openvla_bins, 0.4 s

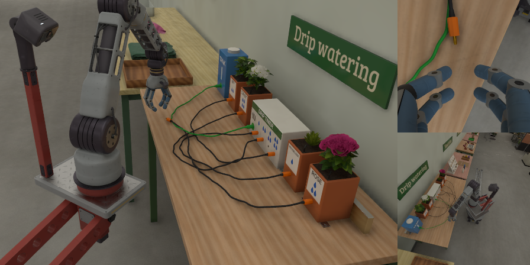R -183 -119 1752, -2 89 45, -83 23 -50, 31, tips 18 -24 146, 18 23 147, -18 22 146, -18 -23 146. Base. Camera 777, 4 -88 -47

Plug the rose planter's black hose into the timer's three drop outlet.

166 143 89 129 112 120 62 128 129 128 128 127 128 128 127 128 128 130 128 128 128 128
